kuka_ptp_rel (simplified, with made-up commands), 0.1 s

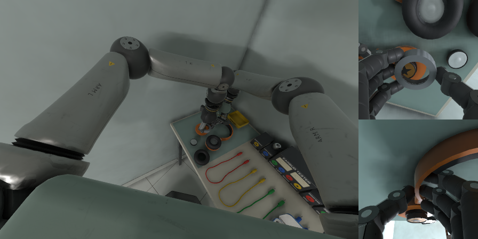R joints 93 4 -137 43 -58 61 -95, 613 -107 27, -35 28 -89, -62 -79 -1, 3, tips 0 -13 144, 23 12 143, 0 8 147, -23 9 145. L joints 101 -1 -109 82 -72 14 140, 515 -57 86, -1 0 -100, -84 54 1, 46, tips 0 29 144, 23 -26 146, 0 -35 147, -23 -25 146. Torso joints 708. Base. Camera 131 14 625, 60 12 -79, 19 -98 0

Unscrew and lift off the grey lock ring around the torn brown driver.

R: PTP_REL {A1 0.53, A2 0.12, A3 -0.04, A4 0.30, A5 -0.27, A6 0.25, A7 -0.09}
R: GRIP(4.6)
R: SET_thumb({thumb_x 0.0, thumb_y -1.0, thumb_z 0.1})
R: SET_index({index_x 0.0, index_y 2.2, index_z 0.4})
R: SET_middle({middle_x 0.0, middle_y 2.1, middle_z 0.0})
R: SET_ring({ring_x 0.0, ring_y 1.2, ring_z 0.0})
L: PTP_REL {A1 2.02, A2 -0.99, A3 -0.42, A4 3.50, A5 1.44, A6 0.90, A7 0.17}
L: GRIP(31.7)
